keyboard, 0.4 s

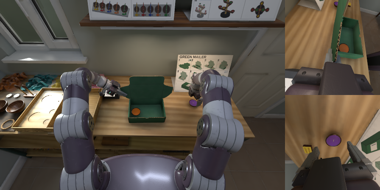R 380 671 522, 25 97 8, -28 0 96, 94. L -123 619 527, 76 65 -1, 0 -2 -100, 7. Base. Head 0 50. Camera 751, 0 77 64, 100 0 0

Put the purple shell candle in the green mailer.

R> d6 f17 w4 L> x7
